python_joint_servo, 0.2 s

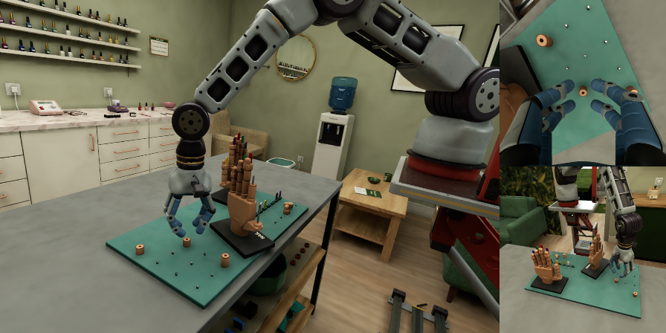R joints -43 62 80 0 39 -15, 665 448 78, -1 -1 -100, 53 85 -1, 24, tips 18 -20 146, 18 20 146, -18 20 146, -18 -20 147. Torso joints 557. Camera 269 859 412, 49 -82 -30, -84 -53 9
arm.servo_j([-0.753, 1.085, 1.390, -0.001, 0.674, -0.258])
arm.gripper.move(0.024)
arm.move_thumb(0.018, -0.020, 0.146)
arm.move_index(0.018, 0.020, 0.146)
arm.move_middle(-0.018, 0.020, 0.146)
arm.move_ring(-0.018, -0.020, 0.147)
torso.move(0.557)

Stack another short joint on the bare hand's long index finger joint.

arm.servo_j([-0.752, 1.118, 1.378, 0.000, 0.647, -0.259])
arm.move_thumb(0.018, -0.020, 0.147)
arm.move_index(0.018, 0.021, 0.146)
